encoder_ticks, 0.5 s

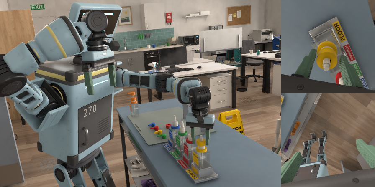R joints 146 50 -96 101 -55 111 -124, 361 -269 1335, 0 0 -100, 0 -100 0, 110. L joints 97 6 -86 50 -96 91 139, 589 64 1017, 0 0 -100, -100 -7 0, 47. Torso joints 505. Base. Camera 886 -922 1515, -49 84 -25, 87 48 -9
3707,2616,952,3195,1423,3316,640,110,3146,2116,1073,2622,961,3080,3625,47,505,0,0,2048

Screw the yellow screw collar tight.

3707,2616,952,3195,1423,3316,640,110,3144,2115,1078,2621,956,3083,3889,47,505,0,0,2048
